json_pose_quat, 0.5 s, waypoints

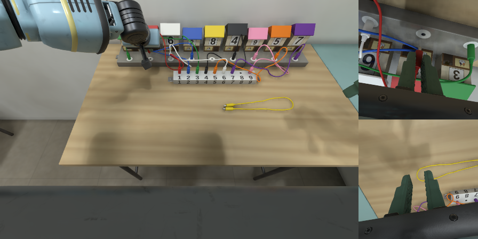R 432 -391 189, 7 1 -100, -7 100 0, 20. L 733 119 79, 63 0 -77, 0 100 0, 10. Base. Head 0 60. Camera 213 0 445, 50 0 -87, 0 -100 0
{"right": {"position": [0.432, -0.391, 0.189], "rotation": [0.037, -0.037, 0.999, 0.003], "gripper": 0.020}, "left": {"position": [0.733, 0.119, 0.079], "rotation": [0.337, 0.000, 0.942, 0.001], "gripper": 0.010}, "base": [0.000, 0.000, 0.000], "head": [0.001, 1.052]}

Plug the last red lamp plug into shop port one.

{"right": {"position": [0.431, -0.392, 0.189]}, "left": {"position": [0.733, 0.121, 0.073], "rotation": [0.337, -0.002, 0.942, 0.001], "gripper": 0.000}, "head": [-0.002, 1.051]}
